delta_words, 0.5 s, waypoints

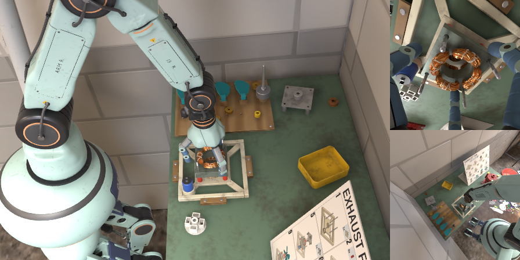R -61 977 717, 2 100 -1, 100 -2 0, 103, tips 0 -59 146, 52 30 146, -52 30 146. Base. Camera 1035, -8 77 64, 99 10 0

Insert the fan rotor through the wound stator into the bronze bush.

R left 1 up 30 near 1 close 1t500500500i500500500m501500500 B500500500
